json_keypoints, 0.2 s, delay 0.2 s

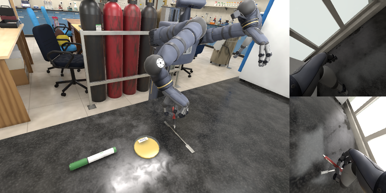R 568 -468 46, 16 -14 -98, 63 78 -1, 0, tips 18 35 106, 19 55 108, 6 44 67, -10 42 59, -21 40 53. L 561 -61 243, 0 0 -100, -100 0 0, 96, tips 15 12 123, 21 -106 124, 4 -106 125, -13 -107 122, -28 -104 102. Camera 866 -823 409, -70 48 -53, 52 85 9
{"right": {"points": [548.6, -452.0, 162.8, 561.6, -476.2, 45.6, 574.1, -460.6, 45.5], "thumb": [17.6, 34.6, 106.0], "index": [18.9, 54.9, 107.8], "middle": [6.4, 44.3, 66.8], "ring": [-9.7, 41.9, 58.8], "little": [-21.4, 40.4, 53.5]}, "left": {"points": [560.8, -60.7, 362.8, 502.8, -60.7, 242.9, 618.8, -60.7, 242.8], "thumb": [15.0, 12.0, 123.1], "index": [21.1, -105.7, 124.2], "middle": [4.0, -106.2, 125.3], "ring": [-12.6, -106.9, 121.5], "little": [-28.2, -104.4, 102.2]}}

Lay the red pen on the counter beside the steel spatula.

{"right": {"points": [578.4, -413.4, 159.0, 600.7, -429.5, 41.8, 605.3, -410.1, 41.7], "thumb": [17.5, 39.1, 104.1], "index": [20.1, 49.8, 104.8], "middle": [6.4, 44.4, 64.1], "ring": [-10.2, 42.4, 57.3], "little": [-21.5, 41.5, 51.8]}, "left": {"points": [561.0, -61.0, 362.7, 502.9, -61.0, 242.7, 618.9, -61.0, 242.7]}}
